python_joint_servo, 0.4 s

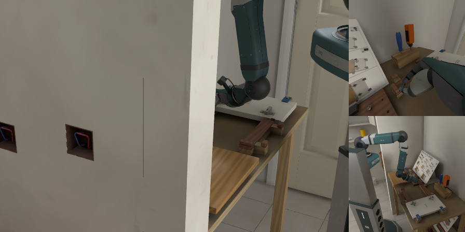R joints 67 78 116 -70 61, 284 -427 88, 68 -25 -69, -36 -93 -2, 2, tips 15 34 124, 16 57 126, 6 44 71. Torso joints 921. Base. Camera 1018 1067 825, -37 -84 -41, -92 39 2
arm.servo_j([1.165, 1.368, 2.020, -1.218, 1.060])
arm.gripper.move(0.002)
arm.move_thumb(0.015, 0.034, 0.124)
arm.move_index(0.016, 0.057, 0.126)
arm.move_middle(0.006, 0.044, 0.071)
torso.move(0.921)
base.move(0.000, 0.000, 0.000)

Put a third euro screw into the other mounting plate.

arm.servo_j([1.365, 1.384, 2.079, -1.292, 1.062])
arm.gripper.move(0.000)
arm.move_thumb(0.015, 0.036, 0.124)
arm.move_index(0.016, 0.055, 0.125)
